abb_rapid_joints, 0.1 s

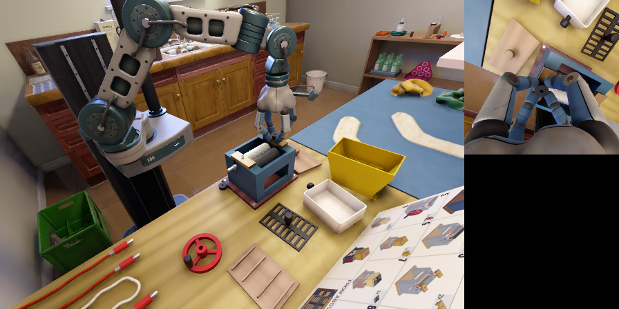R joints 30 -79 33 79 -1 68 168, 496 263 158, 0 0 -100, -46 -89 0, 24, tips 0 -21 157, 21 0 157, 0 21 157, -21 0 158. Torso joints 581. Base. Camera 816 -230 524, -59 55 -60, 73 68 -10
MoveAbsJ [29.8,-79.3,33.2,78.5,-0.7,68.4,167.6], vmax, fine, tool0;
g_MoveTo 23.7;
Set_thumb [0.0,-21.4,157.0];
Set_index [21.4,0.0,157.3];
Set_middle [0.0,21.4,157.4];
Set_ring [-21.3,0.0,157.7];
Set_torso [580.5];
Set_base [0.0,0.0,0.0];

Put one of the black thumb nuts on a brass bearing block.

MoveAbsJ [30.2,-79.7,32.9,79.2,-0.4,67.6,147.9], vmax, fine, tool0;
g_MoveTo 34.5;
Set_thumb [0.0,-27.9,157.0];
Set_index [27.4,0.0,157.2];
Set_middle [0.0,27.3,157.3];
Set_ring [-28.4,0.0,157.2];
